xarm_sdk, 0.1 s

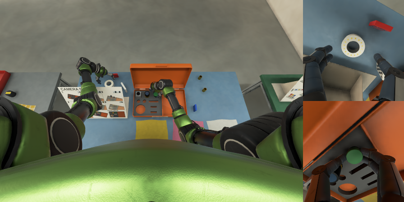R 498 -34 51, 0 -2 -100, -53 -85 2, 30, tips 0 -23 144, 12 24 146, -12 24 146. L 610 383 89, 0 0 -100, 29 -96 0, 101, tips 0 60 146, 12 -58 147, -12 -59 146. Base. Head 0 69. Camera 88 1 939, 36 0 -93, 0 -100 0
right.set_servo_cartesian([497.6, -34.3, 50.7, 178.9, -0.4, -32.1])
right.set_gripper_position(203)
right.move_thumb(0.0, -22.9, 143.9)
right.move_index(11.5, 24.4, 146.2)
right.move_middle(-11.5, 24.0, 146.4)
left.set_servo_cartesian([609.9, 383.4, 88.6, 179.8, -0.1, 16.8])
left.set_gripper_position(682)
left.move_thumb(0.0, 59.7, 145.8)
left.move_index(11.5, -58.3, 146.8)
left.move_middle(-11.5, -58.7, 146.5)
base.move(0.0, 0.0, 0.0)
head.move(0.0, 68.7)

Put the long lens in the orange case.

right.set_servo_cartesian([496.7, -34.5, 50.0, 179.0, -0.3, -32.1])
right.set_gripper_position(103)
right.move_thumb(0.0, 1.0, 134.1)
right.move_index(11.5, 3.3, 139.2)
right.move_middle(-11.5, 2.9, 139.5)
left.set_servo_cartesian([610.3, 383.4, 88.5, 179.8, -0.1, 16.9])
left.set_gripper_position(686)
left.move_thumb(0.0, 60.0, 145.7)
left.move_index(11.5, -58.7, 146.7)
left.move_middle(-11.5, -58.7, 146.4)
base.move(0.1, 0.1, 0.0)
head.move(0.0, 68.6)
